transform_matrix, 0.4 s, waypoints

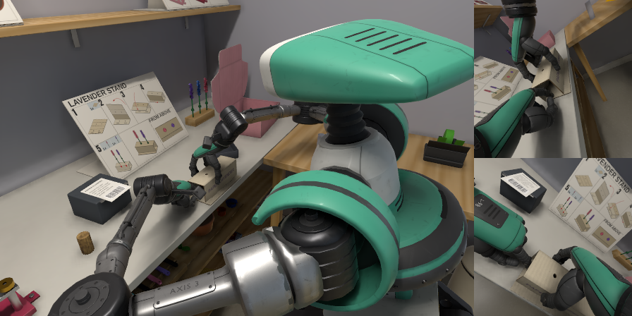R 497 -116 50, -7 1 -100, 100 -5 -7, 59, tips 14 12 124, 23 86 125, 7 86 125, -11 43 56, -22 42 51. L 501 -4 0, 4 -15 -99, -29 94 -16, 0, tips 32 -78 94, 29 -110 121, 6 -40 64, -10 -37 59, -22 -37 55. Base. Camera 45 533 556, 41 -77 -49, -89 -47 -2
right matrix: 0.047 0.996 -0.075 0.497 0.999 -0.046 0.008 -0.116 0.005 -0.075 -0.997 0.050; gripper: 0.059; thumb: 0.014 0.012 0.124; index: 0.023 0.086 0.125; middle: 0.007 0.086 0.125; ring: -0.011 0.043 0.056; little: -0.022 0.042 0.051
left matrix: -0.955 -0.295 0.042 0.501 -0.298 0.942 -0.154 -0.004 0.006 -0.160 -0.987 0.000; gripper: 0.000; thumb: 0.032 -0.078 0.094; index: 0.029 -0.110 0.121; middle: 0.006 -0.040 0.064; ring: -0.010 -0.037 0.059; little: -0.022 -0.037 0.055
base: 0.000 0.000 0.000

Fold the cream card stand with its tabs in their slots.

right matrix: 0.041 0.999 0.000 0.495 0.999 -0.041 0.005 -0.114 0.005 -0.001 -1.000 0.040; gripper: 0.047; thumb: 0.015 0.012 0.124; index: 0.024 0.085 0.125
left matrix: -0.954 -0.299 0.027 0.501 -0.300 0.948 -0.102 0.000 0.005 -0.105 -0.994 -0.014; index: 0.026 -0.090 0.126; little: -0.022 -0.037 0.056
